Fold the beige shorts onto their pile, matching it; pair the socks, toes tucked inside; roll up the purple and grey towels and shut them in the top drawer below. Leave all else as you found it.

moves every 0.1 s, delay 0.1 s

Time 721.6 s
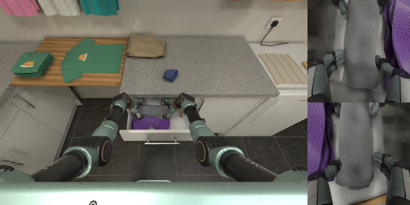C555 R518699374456586526499470596073t500454646i512544646m488544647e552617286 L485699373544586526501529404073t500546645i512456647m488456646e453617285 E500556

R500498499
hold
R500498498
hold
hold
hold
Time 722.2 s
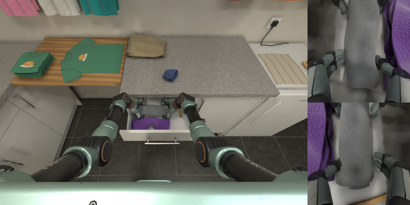C555 R518698374456586526499470596073t500454646i512544646m488544647e552617285 L485699373544586526501529404073t500546645i512456647m488456646e453617285 E500556

hold
hold
R500498499
hold
R500498499
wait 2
R500496497 L500496496
R501493494 L499493494
R501490492 L499489492
R501487492 L499486492
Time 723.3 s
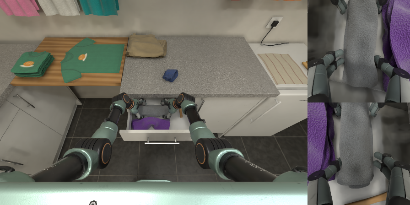C555 R519697373456586526499470596073t500454646i512544646m488544647e552619282 L485697372544586526501529404073t500546645i512456647m488456646e453619281 E500556

R501485492 L499485493
R502486493 L499486494
R502485495499500500500 L499485495
R501485495 L499485495499500500500
R501484495498500500500 L498484495498500500500
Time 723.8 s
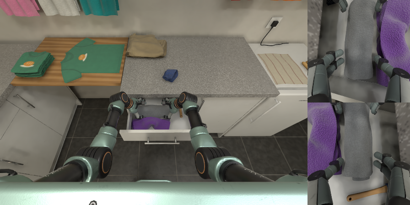C555 R519690370456586526499471596072t500454646i512544646m488544647e551621277 L484690369544586527501529404073t500546645i512456647m488456646e454621276 E500556

R501485495 L498485495
R502484496499500500500 L498485495499500500500
R502485495499500500500 L498485495499500500500
R502486494498500500500 L498485494498500500500
R502486493 L498485494498500500500
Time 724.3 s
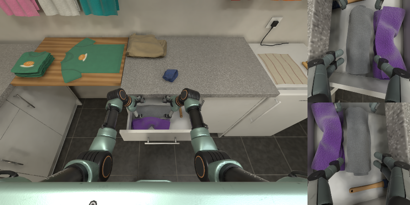C555 R520682368456587524499473596072t500454646i512544646m488544647e551622274 L483682367544587524501527404073t500546645i512456647m488456646e454623273 E500556

R503486493498500500500 L498486493498500500500
R504486492 L497486492498500500500
R504486492498500500500 L496487491
R504488491 L496488491498500500500
R504488490498500500500 L496488490
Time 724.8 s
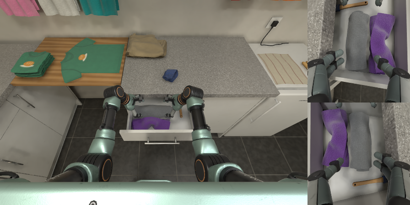C555 R522675364456588521499477597072t500454646i512544646m488544647e551624272 L482676363544587522501523403073t500546645i512456647m488456646e454624271 E500556

R504489490 L496488491498501500500
R503490492499499501500 L497490492
R502493494499499501500 L498493494499500500500
R501496496499500500500
hold
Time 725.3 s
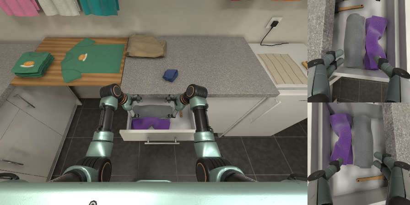C555 R524671360456588519499479598072t500454646i512544646m488544647e552625270 L480671360544588519501521402073t500546645i512456647m488456646e453624269 E500556

hold
hold
R504499499500500501500t500508500i500491500m500492500
R510499498501499503500t500512500i500488500m500488500
R516500496501499505500t500512500i500488500m500488500
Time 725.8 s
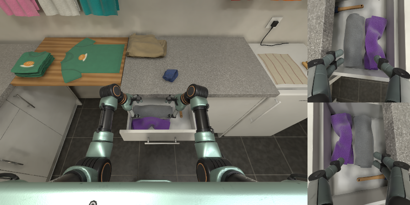C555 R526671360454587519499478598056t500463646i512536646m488536647e554625269 L480671360544588519501521402073t500546645i512456647m488456646e454624269 E500556

R519500495501499506500t500504500i500498500m500498500
R521500495501498506500t500504499i500496500m500497500
R521501494502498506500t500504500m500496500
R520502494501499506500t500505500i500495500m500495500
R520502494501499506500t500502500i500498500m500498500
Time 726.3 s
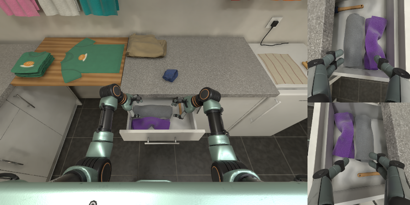C555 R535672358445581519499477597044t500470646i512531647m488530647e567626267 L480671360544588519501521402073t500546645i512456647m488456646e453624269 E500556

R520502494502498506500t500507498i500494499m500495499
R520503493502498507500t500502500i500499500m500498500
R520503493502498508500t500506499i500496499m500495499
R520504494502498508500t500497501i500501500m500501500
R519504494503498508500
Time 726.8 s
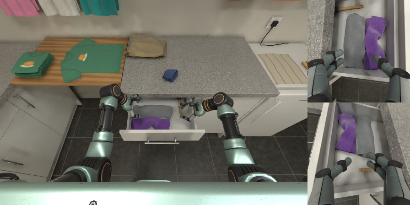C555 R546674355434573519499474596034t500475645i512527646m488526646e580625264 L480671360544588519501521402073t500546645i512456647m488456646e453624269 E500556

R519505493503498508500i500501501
R519505493502497508500
R518505493502498507500
R514504495502498506500
R510503496502499504500
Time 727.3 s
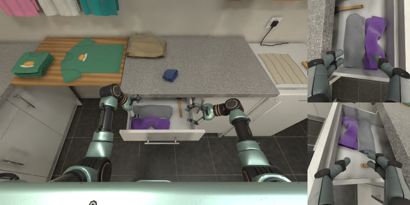C555 R555676352425563519499470595040t500471646i512528647m488528646e589622264 L480671360544588519501521402073t500546645i512456647m488456646e453624269 E500556

R505500498
R501499498500500501500
hold
R499499499
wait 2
R499499499
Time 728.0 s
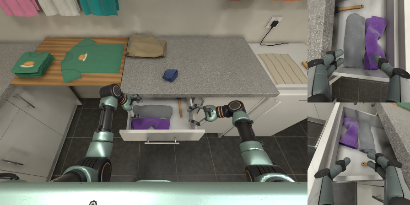C555 R556677352423561519499469595040t500471646i512528647m488528646e590622264 L480671360544588519501521402073t500546645i512456647m488456646e453624269 E500556

R498500499
hold
hold
hold
R494497499499500498500t500502499i500498499m500499500 L500499498499500500500t500491500i500508500m500509500
R489496500498501496500t500506499i500495499m500497500 L500500497t500488500i500512500m500512500
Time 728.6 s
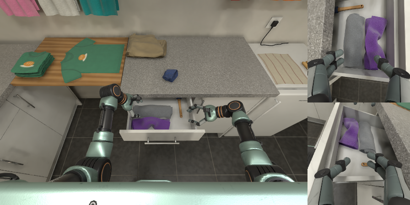C555 R555677352424562519499470595039t500471645i512527647m488528646e589622264 L480671360544588518501520402069t500544645i512457647m488458647e453624269 E500556

R483495501497501495500t500502500i500499500m500499500 L500502496498500500500t500488500i500512500m500512500
R479495501496501494500t500499501 L500503496497500501500t500489500i500511500m500510500
R476495502495502493500 L500503496497500501500t500492499i500506499m500506499
R477496502495502492500 L501504496497500500500t500498500i500503500m500503500
R477497502495502492500t500499500i500501500 L501504495497500500500t500494499i500505499m500505499
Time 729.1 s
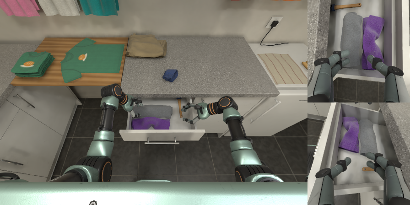C555 R545675353432571516499477597037t500473646i512526647m488527646e580625264 L481673358543589514500515401040t500529645i512471646m488472646e454624270 E500556

R477498501495502492500 L501504496497500501500t500484495i500513497m500513497
R477498500495502493500 L501504496497500501500t500497500i500502500m500502500
R478500500494501494500 L501504496497500500500t500505501i500497501m500497501
R477501501494500494500 L501505496497500500500t500509503m500494502
R477503501495500494500 L500505497497500500500
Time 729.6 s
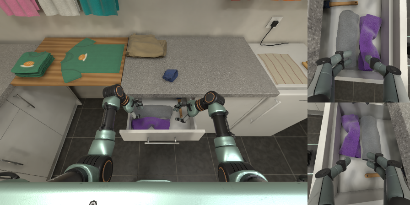C555 R532676354442581509499488599038t500472646i512527647m488527646e567626268 L481676356542590509500509400036t500527645i512474646m488474646e454624271 E500556

R478505500495500494500 L500505497498500500500
R478506499494501494500 L501505496498500500500
R479506500494501494500 L501506495497500500500
R480509500494501494500 L501507496496500500500
R484511500494500494500 L500510496496500500500
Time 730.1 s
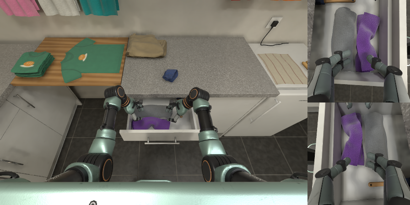C555 R523680354450587502499497600038t500472646i512527647m488527646e555624273 L482680355542591504500504400037t500528646i512473646m488474647e454623273 E500556

R486514499494500495500 L500512496496500501500
R489516499494500496500 L501513496496500501500
R491517498494500496500 L501514496496500501500
R495514498496500497500 L501512496497500501500
R498510498497500498500 L500508498498500501500
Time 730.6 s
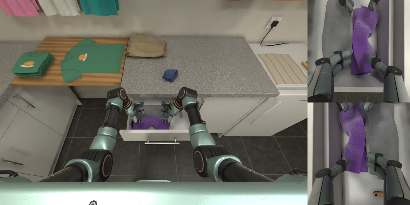C555 R518688353457590493499508600038t500472646i512527647m488527646e550620279 L482687353541591498500497400037t500528646i512473646m488474647e454622275 E500556

L500503498
R500501499
hold
hold
hold
hold
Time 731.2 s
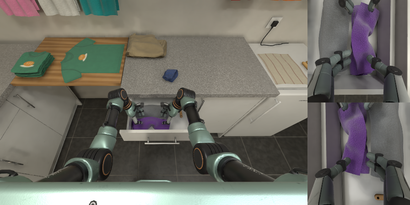C555 R517690353458590491499509600038t500472646i512527647m488527646e550619281 L482688353541591497500496400037t500528646i512473646m488474647e454622276 E500556

hold
R501498500
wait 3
R500502498 L500502499
R500505498 L500505499
R500508498 L500507499
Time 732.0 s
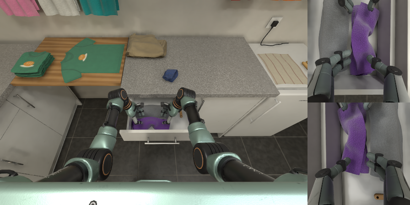C555 R518690353458590491499509600038t500472646i512527647m488527646e550619281 L482689352541591497500496400037t500528646i512473646m488474647e454621276 E500556

R501509499 L500508499
R501511498 L500510498
R500510498 L500510498
R500508499 L500508498
R500505499 L500504499
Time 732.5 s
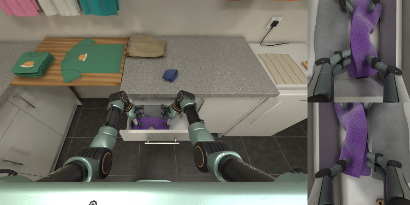C555 R518696353458590491499510600038t500472646i512527647m488527646e551618283 L482694352541591497500496400037t500528646i512473646m488474647e453621277 E500556

R500502499 L500501499
L500500499
hold
hold
hold
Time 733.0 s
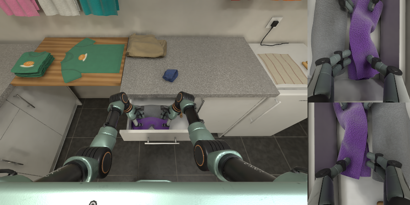C555 R518697353458590491499509600038t500472646i512527647m488527646e551618283 L482695352541591497500496400037t500528646i512473646m488474647e453621277 E500556

R500498497501500500500t500505500i500496500m500497500 L500498498t500496500i500503500m500504500
R500498496i500495500m500496500 L500497496502500500500t500495500i500504500m500505500
R500497495502500500500t500505500i500495500 L500497494503500500500t500495500i500504500m500505500
R500497495t500505500i500495500m500496500 L500498494503500500500t500495500i500504500m500505500
R500498495502500500500t500505500i500495500m500496500 L500497495503500500500t500495500i500504500m500505500
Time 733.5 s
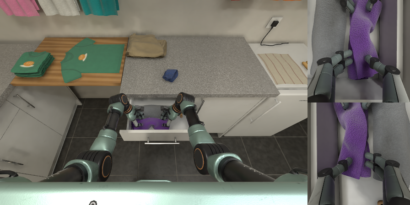C555 R518697351458590493499507600027t500478646i512521647m488523646e550620279 L482694351541591500500500400027t500522646i512477646m488479647e454623273 E500556

R500497496502500500500t500505500i500495500m500496500 L500497495503500500500t500495500i500504500m500505500
R500497496502500501500t500505500i500495500m500496500 L500497496504500500500t500495500i500504500m500505500
R500497496502500502500t500505500i500495500m500496500 L500498495505500500500t500495500i500504500m500505500
R500498495503499502500t500505500i500495500m500496500 L500498495506500499500t500495500i500504500m500505500
R500498495504499502500t500505500i500495500m500496500 L500498495506500499500t500495500i500504500m500505500
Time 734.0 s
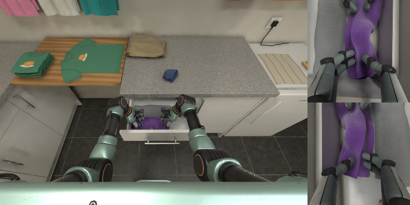C555 R518696350456590497499503600013t500486646i512514647m488517646e551622275 L482693349541591507500507400013t500514646i512483646m488486647e455625266 E500556

R500497495504500502500t500505500i500495500m500496500 L500498495506500499500t500495500i500504500m500505500
R501498495505500503500t500505500i500495500m500496500 L500498495506500499500t500495500i500504500m500505500
R501498496506499503500t500505500i500495500m500496500 L500498496t500495500i500504500m500505500
R501498497505499502500t500505500i500495500m500496500 Lt500495500i500504500m500505500
R500498499503500501500t500506500i500494500m500496500 Lt500495500i500504500m500506500
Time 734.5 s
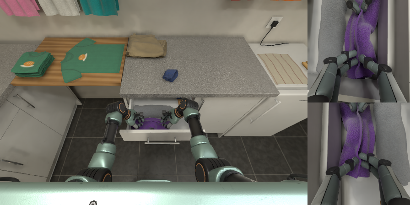C555 R518695348452588504498494600001t500492646i512508647m488512646e551625269 L482693348542590513500515401000t500508646i512489646m488492647e455627261 E500556

Rt500506499i500494499m500495500 Lt500494499i500505500m500507499
Rt500506499i500492499m500495500 Lt500494499i500505500m500508499
Rt500503499i500496499m500495500 Lt500497499i500505500m500504498
Rm500494499 Li500506500
Rt500503498i500497498m500493499 Li500506499
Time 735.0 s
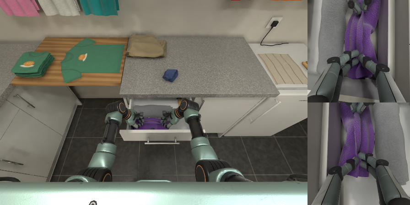C555 R518695348452588505498493600000t500493647i512507649m488508648e551625268 L482693348542590513500515401000t500507647i512493647m488493648e455627261 E500556

Rm500493499 Lt500496498i500504499
Rt500505498i500495498m500495499 Lt500484492i500510495m500514494
Rt500514493i500488495m500491495 Lt500474484i500517490m500523488
Rt500525486i500480490m500482490 Lt500468478i500521487m500528484
Rt500534477i500472484m500475485
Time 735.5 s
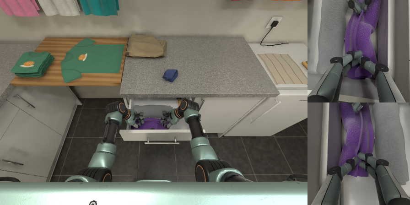C555 R518695348452588505498493600000t500495646i512504647m488506647e551625268 L482693348542590513500514401000t500495641i512502643m488505642e455627261 E500556

Lt500477484i500517490m500521488
Ri500475485 Lt500483487m500512493
Rt500531479 Li500514492
R500495499 L500495499500500499500t500482487i500516491m500514492
R500490499500500501500 L500490499t500483488
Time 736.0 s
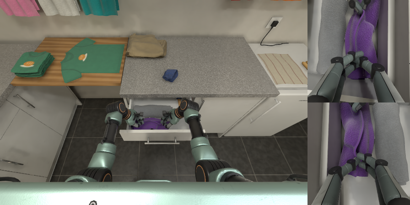C555 R518694348452588505498493600000t500496646i512503647m488506647e551625268 L482692348542590513501514401000t500491639i512503643m488506642e455627261 E500556

R500484499501500502500 L500484499501500499500
R501479498502500503500 L500478499501500498500m500515491
R501475497504500503500 L500475498502501498500
R501473498505499503500 L500475498503501498500
R500473497505499503500 L500476497503501498500
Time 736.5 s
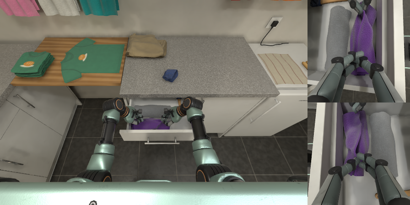C555 R518684348448585509498489599000t500496646i512503647m488506647e552626264 L482682348545588516500517402000t500491640i512504643m488506643e455627259 E500556

R500473498505500503500 L499476498503500498500t500512506i500492504m500491504
R500475497505500503500 L499477498503500498500t500514505m500490504
R500473498505500503500 L499476498503500498500t500513504i500493503m500491503
R500473498505499503500 L500475498503501498500
R500474498504499502500 L500476498503501498500t500511504i500493503m500491503
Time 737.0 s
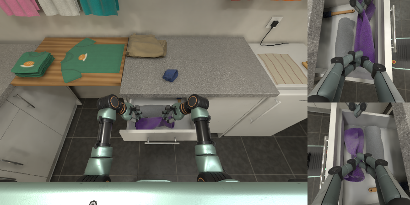C555 R518670348444581516498479598000t500496646i512503647m488506647e552628259 L482670347548585520501523403000t500495641i512503644m488504644e455628256 E500556

R500474498504499502500 L500475499503501498500t500511504i500492503
R500474499504500502500 L500475499503500498500
R500474499504500503500 L500474499503500499500i500491504m500490504
R500474499504499502500 L500475499504501499500t500511504i500490504
R500474499504499502500 L500474499504501498500t500512504m500489504
